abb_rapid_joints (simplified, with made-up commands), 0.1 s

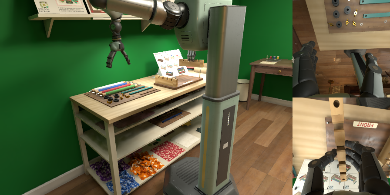R joints 101 61 -115 80 -75 11 2, 540 -472 209, -1 6 -100, -29 95 6, 16, tips 0 -18 145, 23 16 146, 0 16 147, -23 16 147. L joints 131 66 -132 122 -79 11 -129, 427 368 294, 0 0 -100, 0 -100 0, 126, tips 0 76 145, 23 -74 147, 0 -74 147, -23 -74 147. Torso joints 849. Base. Camera -725 934 503, 78 -52 -34, -57 -82 -5
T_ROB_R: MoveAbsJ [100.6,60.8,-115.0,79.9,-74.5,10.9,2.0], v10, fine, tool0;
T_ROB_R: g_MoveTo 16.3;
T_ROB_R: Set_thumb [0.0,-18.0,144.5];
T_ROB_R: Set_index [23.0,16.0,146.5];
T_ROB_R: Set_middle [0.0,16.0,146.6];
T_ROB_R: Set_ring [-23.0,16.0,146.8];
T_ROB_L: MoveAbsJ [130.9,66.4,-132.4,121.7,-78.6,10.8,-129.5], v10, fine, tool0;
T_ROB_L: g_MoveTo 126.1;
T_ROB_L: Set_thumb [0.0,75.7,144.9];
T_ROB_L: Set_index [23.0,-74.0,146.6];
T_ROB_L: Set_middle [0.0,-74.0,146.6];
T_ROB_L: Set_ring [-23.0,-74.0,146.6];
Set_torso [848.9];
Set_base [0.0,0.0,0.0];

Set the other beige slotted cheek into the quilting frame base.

T_ROB_R: MoveAbsJ [99.8,61.7,-113.8,79.5,-74.7,10.4,8.4], v60, fine, tool0;
T_ROB_R: g_MoveTo 1.7;
T_ROB_R: Set_thumb [0.0,3.2,135.5];
T_ROB_R: Set_index [23.0,4.1,142.4];
T_ROB_R: Set_middle [0.0,4.1,142.4];
T_ROB_R: Set_ring [-23.0,3.0,141.7];
T_ROB_L: MoveAbsJ [130.9,66.4,-132.4,121.6,-78.6,10.8,-129.5], v10, fine, tool0;
